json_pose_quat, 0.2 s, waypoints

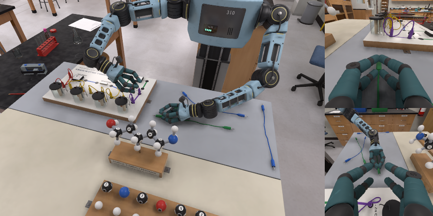R 479 -302 1019, 1 88 -47, 100 -1 0, 24, tips 19 -20 131, 19 20 131, -19 20 131, -19 -20 131. L 476 -170 877, 13 -94 -31, -99 -14 0, 0, tips 19 6 130, 19 -5 131, -19 -9 132, -19 8 131. Base. Camera 1126 14 1585, -68 -20 -70, -29 96 2
{"right": {"position": [0.479, -0.302, 1.019], "rotation": [0.362, -0.608, -0.605, -0.366], "gripper": 0.024, "thumb": [0.019, -0.020, 0.131], "index": [0.019, 0.020, 0.131], "middle": [-0.019, 0.020, 0.131], "ring": [-0.019, -0.020, 0.131]}, "left": {"position": [0.476, -0.170, 0.877], "rotation": [0.384, 0.612, -0.531, 0.443], "gripper": 0.000, "thumb": [0.019, 0.006, 0.130], "index": [0.019, -0.005, 0.131], "middle": [-0.019, -0.009, 0.132], "ring": [-0.019, 0.008, 0.131]}, "base": [0.000, 0.000, 0.000]}

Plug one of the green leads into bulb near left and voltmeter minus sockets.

{"left": {"position": [0.476, -0.169, 0.880], "rotation": [0.384, 0.612, -0.531, 0.442], "thumb": [0.019, -0.007, 0.125], "index": [0.019, 0.014, 0.120], "middle": [-0.019, 0.013, 0.120], "ring": [-0.019, -0.013, 0.121]}}
